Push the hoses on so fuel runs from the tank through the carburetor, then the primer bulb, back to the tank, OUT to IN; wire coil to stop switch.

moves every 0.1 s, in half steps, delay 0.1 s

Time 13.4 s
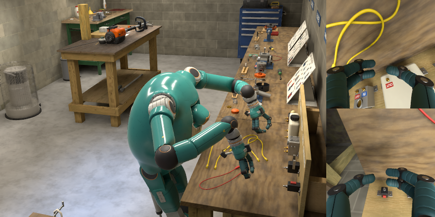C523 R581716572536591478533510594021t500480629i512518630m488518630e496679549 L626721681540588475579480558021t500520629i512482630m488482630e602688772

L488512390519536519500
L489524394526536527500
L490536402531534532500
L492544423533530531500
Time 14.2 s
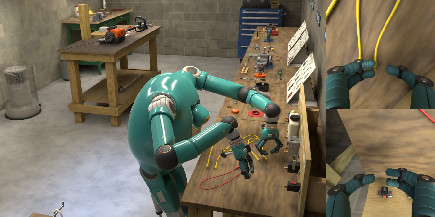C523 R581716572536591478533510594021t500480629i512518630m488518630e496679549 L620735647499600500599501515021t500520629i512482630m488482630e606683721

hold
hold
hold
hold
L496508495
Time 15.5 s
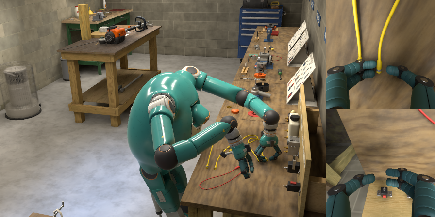C523 R581716572536591478533510594021t500480629i512518630m488518630e496679549 L619742643499600500599501511020t500520629i512484628m488482630e604686716

L500534500i500496504
L498534501i500495505
Li500494506
Lt500501502
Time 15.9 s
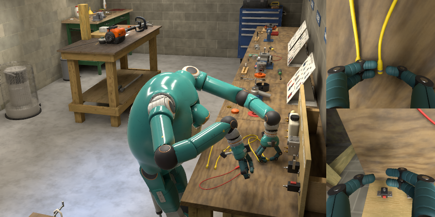C523 R581716572536591478533510594021t500480629i512518630m488518630e496679549 L619743643498600499599502511017t500518628i512486627m488482629e604687716

Lt500502503i500491507m500499502
Li500490507
Lt500503504i500489507
Li500488507
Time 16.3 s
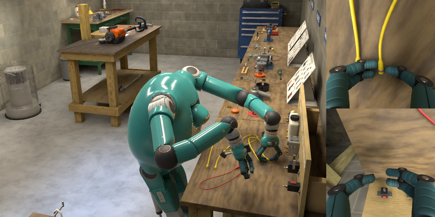C523 R581716572536591478533510594021t500480629i512518630m488518630e496679549 L619743643498600499599502512016t500518628i512487629m488482629e604687716

Li500487506m500499502
L494530500i500486507m500499503
L494524500t500504505i500485507
L494518500t500505505i500484507
L494510500i500484506
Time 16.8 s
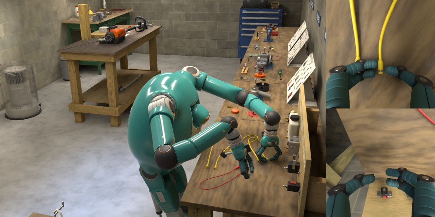C523 R581716572536591478533510594021t500480629i512518630m488518630e496679549 L619742643498600500599502511017t500518629i512485631m488482631e604687716

L498506501
L507504502i500489504
L514506504t500504502
L516512503t500503501i500494503m500500499
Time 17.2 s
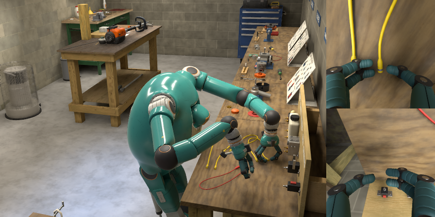C523 R581716572536591478533510594021t500480629i512518630m488518630e496679549 L620742643499600500599501511025t500521632i512476633m488481632e604686716

L513520502t500502500i500498502m500500498
L509526503t500501500i500502502
L507530502t500498497i500502498m500502498
L505530503t500491495i500510497m500507497
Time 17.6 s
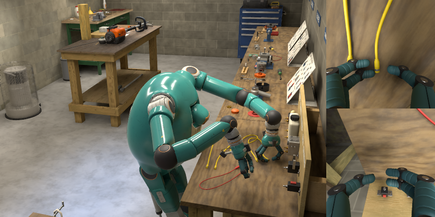C523 R580716572536591478533510594021t500480629i512518630m488518630e496678549 L621742643499600500599501511029t500522631i512471632m488481631e604686716

L505528503t500486492i500515495m500511495
Lt500482490i500518494m500514493
Lt500489495i500511497m500509497
Lt500495500i500504501m500506500
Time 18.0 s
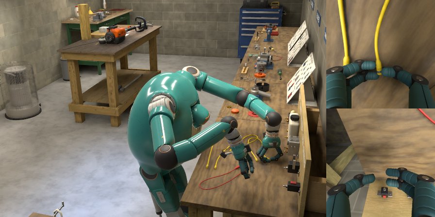C523 R581716572536591478533510594021t500480629i512518630m488518630e496679549 L622744643500600500599500511002t500508622i512485624m488492624e604687716

Lt500499503i500502503m500501503
Lt500501503i500500504m500499504
Lt500503504i500498505m500497505
Lt500505504i500496505m500495505
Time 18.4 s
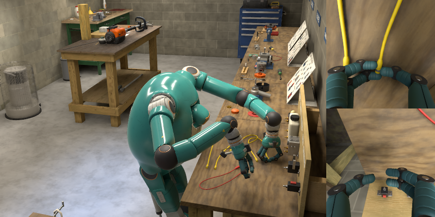C523 R581716572536591478533510594021t500480629i512518630m488518630e496678549 L622744643500600499599500511000t500507624i512486625m488495625e604687716

L501512504t500505504m500494505
L501506504
L506504504i500496504
L512504505t500502503i500497503m500497503
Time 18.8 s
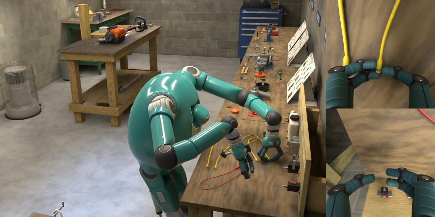C523 R581716572536591478533510594021t500480629i512518630m488518630e496679549 L622743643500600500599500511004t500511626i512485628m488493627e604686716

L516508505t500502503
L516512505t500507502m500491502
L512518505t500505501m500494501
L508524504t500507501m500492501
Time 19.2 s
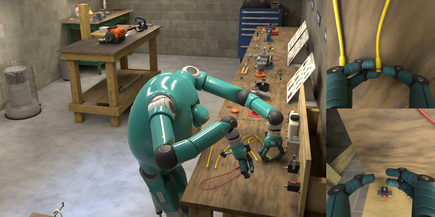C523 R581716572536591478533510594021t500480629i512518630m488518630e496678549 L624743643500600500599500511011t500513628i512482629m488489629e604686716

Lt500505502m500494502
hold
hold
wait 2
L503512510
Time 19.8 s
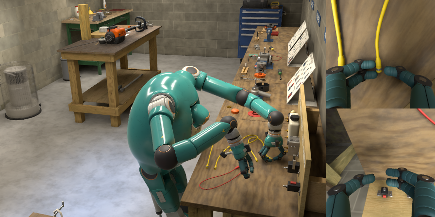C523 R581716572536591478533510594021t500480629i512518630m488518630e496679549 L624743643500600499599500511013t500515626i512482628m488487628e604686715

L503504516
hold
hold
hold
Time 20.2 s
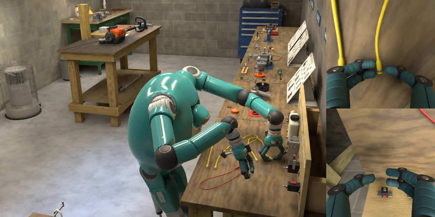C523 R581716572536591478533510594021t500480629i512518630m488518630e496679549 L625743645500600500599500511017t500517628i512483629m488484629e605686717

hold
Li500499501
hold
Lt500495501i500500501m500507501
Lt500493499i500502500m500509500
Lt500491498i500503499m500510499
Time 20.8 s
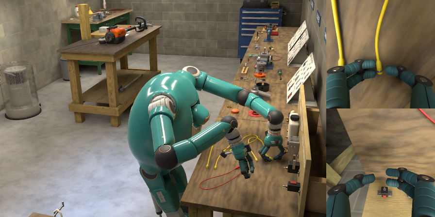C523 R581716572536591478533510594021t500480629i512518630m488518630e496678549 L625742645500600500599500511016t500517629i512483629m488484630e605686717

hold
hold
Li500502500
hold
hold
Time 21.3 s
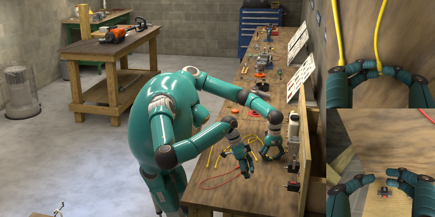C523 R581716572536591478533510594021t500480629i512518630m488518630e496678549 L625743645500600500599500511007t500511628i512484629m488490629e605686717

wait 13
L500498500
L494488496
L478484478
L464488459
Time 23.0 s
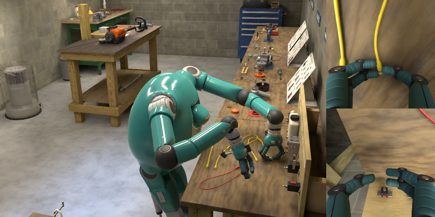C523 R581716572536591478533510594021t500480629i512518630m488518630e496679549 L624742645500600500599500511007t500511628i512484630m488490630e605686717

L455498451
L457504453i500503499m500505497
L471514467
L484524484
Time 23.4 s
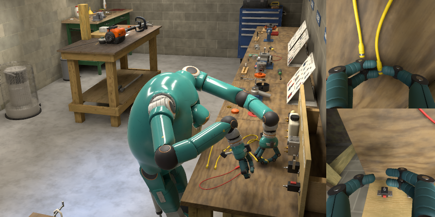C523 R581716572536591478533510594021t500480629i512518630m488518630e496678549 L615740635500600500599500512007t500511628i512485630m488490630e601685709

L494526496
L497522499
hold
hold
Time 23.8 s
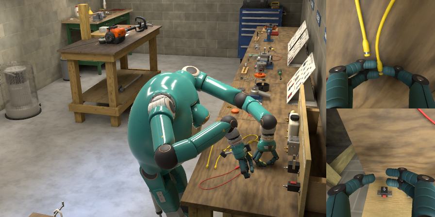C523 R581716572536591478533510594021t500480629i512518630m488518630e496678549 L613743633500600499599500512006t500512627i512486628m488491628e600686707

L500520500
hold
hold
hold
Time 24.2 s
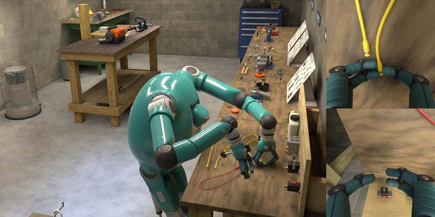C523 R581716572536591478533510594021t500480629i512518630m488518630e496679549 L613743633500600499599500511006t500512627i512486628m488492628e600686707

hold
Lt500497500i500501501m500502501
Lt500499500m500501500
Lt500501500i500499500m500499500
Lt500502500i500497500m500498500
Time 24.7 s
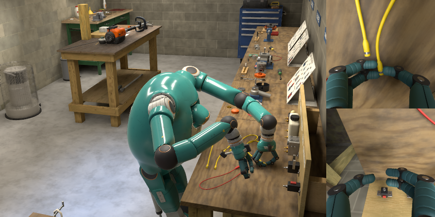C523 R581716572536591478533510594021t500480629i512518630m488518630e496679549 L613743633500600499599500511006t500512626i512486627m488492627e600687707

Lt500504501i500496501m500496501
Li500496502
Li500496503m500496503
L500516500t500504503i500495503m500495503
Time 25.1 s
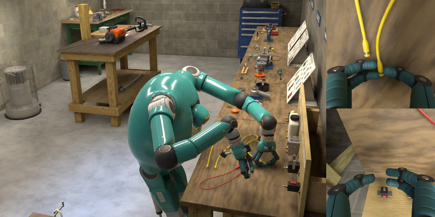C523 R581716572536591478533510594021t500480629i512518630m488518630e496679549 L613743633500600500599500511008t500514624i512485626m488491626e600687707

Lt500504504i500494504m500495504
Lt500505504m500494504
Li500493505m500494505
Lt500505505i500493505m500494505
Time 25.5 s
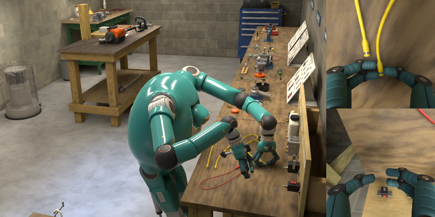C523 R581716572536591478533510594021t500480629i512518630m488518630e496678549 L613743633500600499599500512010t500514625i512485626m488490626e600687707

Lt500506505i500492505m500493505
Li500492505m500493505
Lt500506505i500492505m500493505
Lm500493505
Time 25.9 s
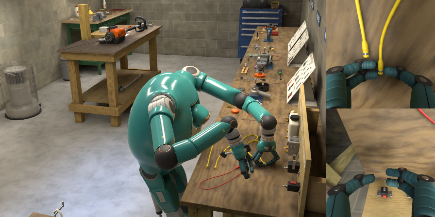C523 R581716572536591478533510594021t500480629i512518630m488518630e496679549 L613743633500600499599500512012t500515626i512483627m488489627e600687707

Lt500506505i500492505m500493505
Lt500506505m500493505
Lm500493505
L499518503t500506505m500493505
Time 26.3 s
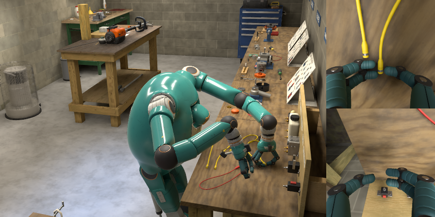C523 R581716572536591478533510594021t500480629i512518630m488518630e496679549 L613743633500600499599500512014t500516627i512482628m488488628e600686707

L499508503i500493505
L501496502
L501474502t500505503
L501456502
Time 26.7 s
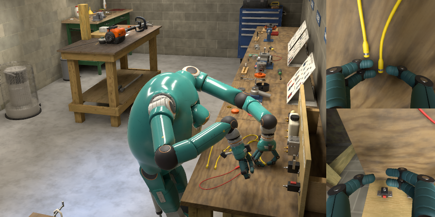C523 R581716572536591478533510594021t500480629i512518630m488518630e496679549 L613742633500600500599500512023t500520630i512477632m488483632e600686707

L501468502t500499498i500504498m500500498
L499492503t500497498i500507498
Lt500498499
hold
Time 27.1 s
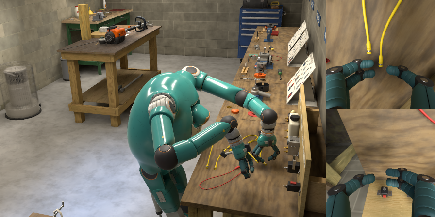C523 R581716572536591478533510594021t500480629i512518630m488518630e496678549 L613736633500600500599500512021t500520629i512480631m488482630e601683707

Li500501500
hold
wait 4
L498504501
hold
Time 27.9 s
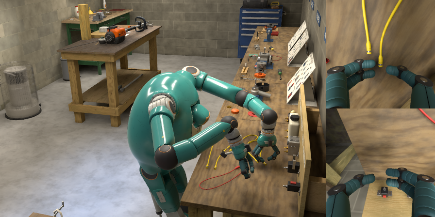C523 R581716572536591478533510594021t500480629i512518630m488518630e496678549 L613736633500600500599500512020t500519629i512482631m488482630e601683707

hold
L500504500
L499514498500496500500
L501526497500492500500
L501530497500494500500
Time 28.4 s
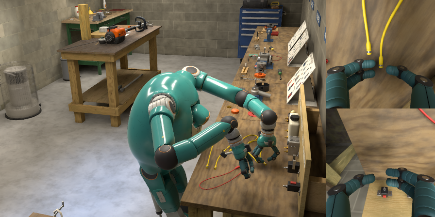C523 R581716572536591478533510594021t500480629i512518630m488518630e496678549 L613737633500600500599500513020t500519629i512482631m488482630e601684707

L500528500500496500500
L497522505
L497516511
L498516520i500499501m500499501
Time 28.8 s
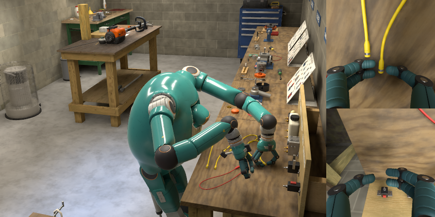C523 R581716572536591478533510594021t500480629i512518630m488518630e496678549 L613742633500600500599500516020t500519629i512482630m488482630e600687707

L497516524
L499518517t500501502i500498502m500498502
L500520506t500502502
L501520504t500502503i500497503m500497503
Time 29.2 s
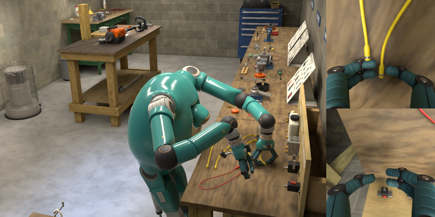C523 R581716572536591478533510594021t500480629i512518630m488518630e496679549 L612743635500600499599500516018t500518628i512483629m488483629e601688710

hold
Lt500503504i500496504m500497504
L501520504
Li500495504m500496504
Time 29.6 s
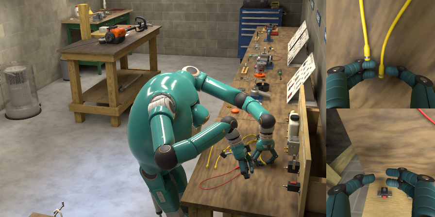C523 R581716572536591478533510594021t500480629i512518630m488518630e496679549 L612743635500600499599500516018t500518628i512483629m488483629e601688710

Lt500504504i500495504m500496504
hold
Lt500505504i500494504m500495504
L501520504t500499503i500501503m500501503
L501514504t500497502i500503502m500503502
L500508506t500497501i500504501m500504501
Lt500496500i500505500m500505500
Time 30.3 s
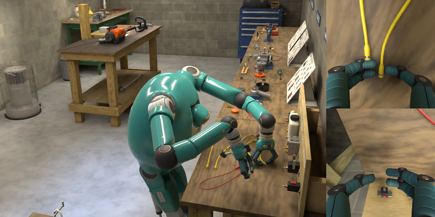C523 R581716572536591478533510594021t500480629i512518630m488518630e496679549 L612742635500600499599500516016t500517629i512484630m488483630e601688710

Lt500497500i500505500m500505500
Lt500497501i500504501m500504501
Lt500500501i500504501m500504501
Lt500503501i500504501m500499501
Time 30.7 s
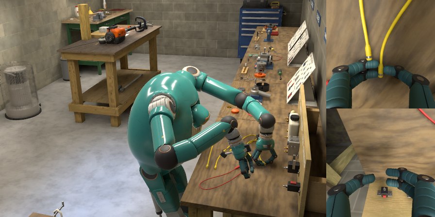C523 R581716572536591478533510594021t500480629i512518630m488518630e496678549 L612742636500600499599500516007t500513629i512489630m488489630e601688710

Li500505500m500498500
Lt500497499i500502499m500502499
Lt500491496i500505497m500507497
Lt500487493i500508495m500511495
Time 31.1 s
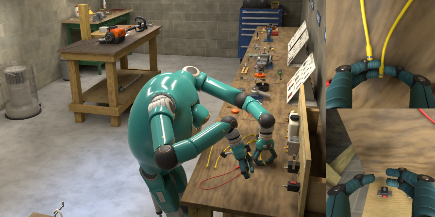C523 R581716572536591478533510594021t500480629i512518630m488518630e496678549 L612742636500600500599500516006t500514629i512493630m488489630e601688710

Lt500487492i500509494m500511494
Li500509495m500511495
Lt500488493
hold
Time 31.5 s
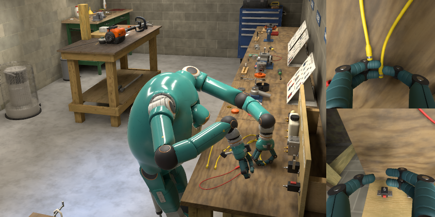C523 R581716572536591478533510594021t500480629i512518630m488518630e496678549 L612743636500600500599500516003t500512628i512493629m488491629e601688710

hold
L503498501
L503488501
L503478501
L501472502497500499500
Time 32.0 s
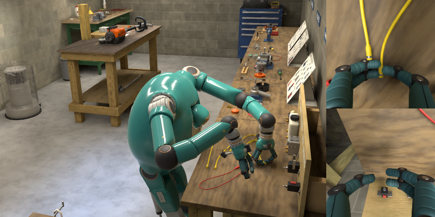C523 R581716572536591478533510594021t500480629i512518630m488518630e496679549 L613741636500600500599500516002t500511628i512492630m488491630e601687710

L499462504491494492500t500491495i500508496m500509496e516484524
L502452514484488484500t500492496m500508496
L515454546476478478500
L526464576469470474500t500491495
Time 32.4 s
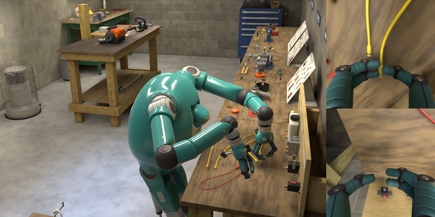C523 R581716572536591478533510594021t500480629i512518630m488518630e496679549 L613733637507600494598495521003t500511628i512492630m488491631e605684715

L533480596469468476500t500490495m500509495
L535490602472468479500t500489494i500509495m500510495
L535496602479466486500t500488493i500511494m500511494
L536496600482466491500i500510494
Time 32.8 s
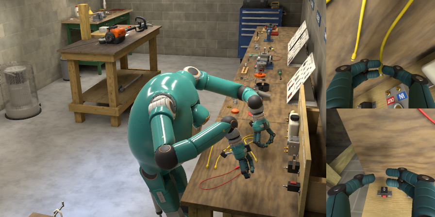C523 R581716572536591478533510594021t500480629i512518630m488518630e496678549 L621727656528593475588485546002t500511629i512492631m488491631e608688744

L538496599488468495500t500491495i500508495m500509495
L539496601494468500500
L541494600499466504500
L540494598505464509500
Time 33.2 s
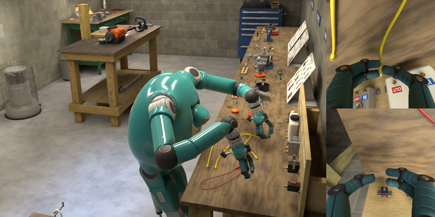C523 R581716572536591478533510594021t500480629i512518630m488518630e496678549 L629726678539589475573488568002t500511629i512492631m488491631e604689767

L540494597511464513500
L542494598515462520500
L542494598521462525500
L543494593526462529500t500490494i500509495m500510495
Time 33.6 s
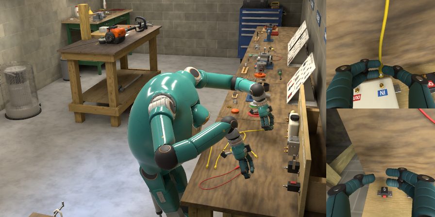C523 R581716572536591478533510594021t500480629i512518630m488518630e496678549 L638724701534594491552489584002t500511629i512492631m488491631e601684777

L543498581532464534500t500489493i500510494m500511494e521456474
L542502566532470534500t500487492i500511493m500512493e528444462
L538506547523480524500i500512493e521452468
L533512529513490515500t500488493i500511494m500511494e514472477
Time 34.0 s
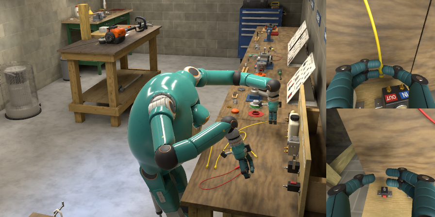C523 R581716572536591478533510594021t500480629i512518630m488518630e496678549 L647724719510598519533479592002t500511629i512492631m488491631e605675773

L525514513t500489494i500510495m500510495e507490483
L520514502t500491495i500509495m500509495
L513508500
Lt500490494
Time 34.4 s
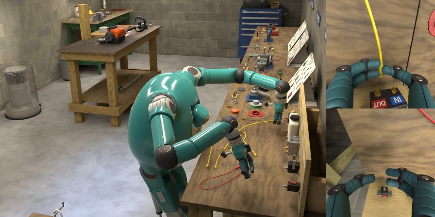C523 R581716572536591478533510594021t500480629i512518630m488518630e496678549 L653727723502597524530476592002t500511629i512492631m488491631e607671769

hold
hold
hold
hold
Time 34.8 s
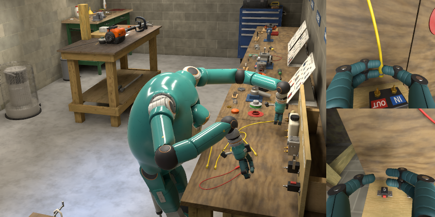C523 R581716572536591478533510594021t500480629i512518630m488518630e496679549 L654727723502597524530476592002t500511629i512492631m488491631e607671769

hold
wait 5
L506492492501502504500
L508486487502504506500
L510486484502504506500
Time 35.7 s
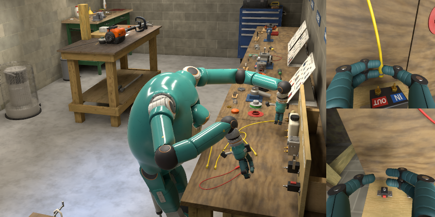C523 R581716572536591478533510594021t500480629i512518630m488518630e496679549 L654726722501597525532476592002t500511629i512492631m488491631e607671768

L511488488502504506500
L511494490
L511500496
L508502499
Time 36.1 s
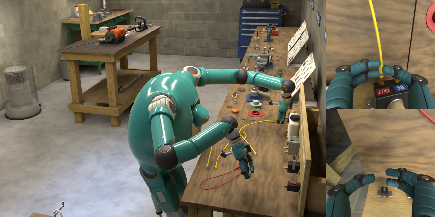C523 R581716572536591478533510594021t500480629i512518630m488518630e496679549 L657724720499597526534476591002t500511629i512492631m488491631e609670762

L508502498
L506502498
L506502500
L506500498
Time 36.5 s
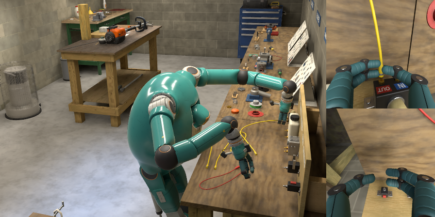C523 R581716572536591478533510594021t500480629i512518630m488518630e496679549 L658725720499597526534476591002t500511629i512492631m488491631e609670761

hold
L505496496i500510494m500510494
L507494496t500488492i500511493m500511493
L509494495500500500500t500487492i500512493m500512493
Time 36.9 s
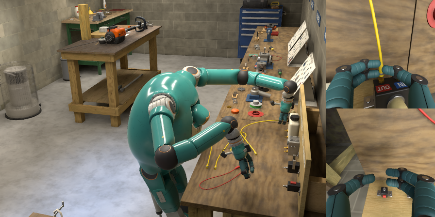C523 R581716572536591478533510594021t500480629i512518630m488518630e496679549 L659725719498597526534476591002t500511629i512492631m488491631e610670760

L511494494t500486490i500513492m500512492
L513494494
L515496495m500512493
L517496494
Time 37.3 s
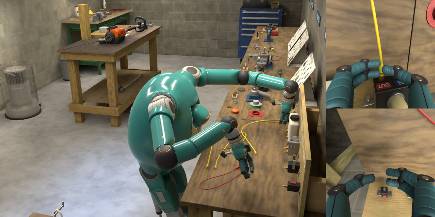C523 R581716572536591478533510594021t500480629i512518630m488518630e496678549 L660724719498596526534476591002t500511630i512492631m488492631e610670758

L517496494
L517496493
L515496493
hold
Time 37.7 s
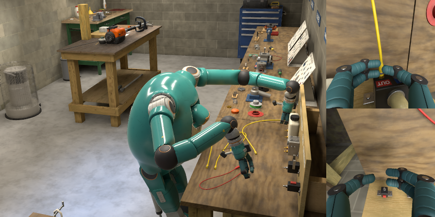C523 R581716572536591478533510594021t500480629i512518630m488518630e496678549 L661724719498596526534476591002t500511630i512492632m488492631e610670757

hold
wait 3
L509496495
L507496496
L503498497
